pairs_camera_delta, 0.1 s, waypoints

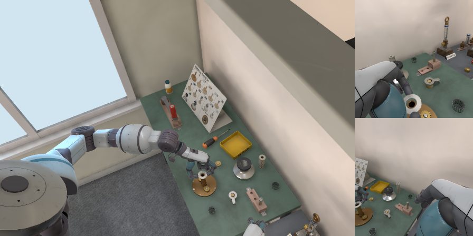R 215 411 1088, -16 30 94, 77 -56 31, 119, tips 21 -14 152, 30 130 154, 6 130 155. L 122 280 1495, 22 87 44, -97 23 4, 23, tips 25 -28 133, 25 -87 135, 9 -55 79. Camera 1438, -15 -63 -77

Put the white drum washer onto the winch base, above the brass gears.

R: position x=+0 y=-1 z=+0 rotation rx=+0.2 ry=+0.0 rz=+0.0 thumb thumb_x=+0 thumb_y=+0 thumb_z=+0 | L: position x=+3 y=+12 z=+14 rotation rx=-0.4 ry=-1.3 rz=+0.6 grip=-15 thumb thumb_x=-1 thumb_y=-3 thumb_z=-1 index index_x=+0 index_y=+5 index_z=-1 middle middle_x=+0 middle_y=+1 middle_z=+1
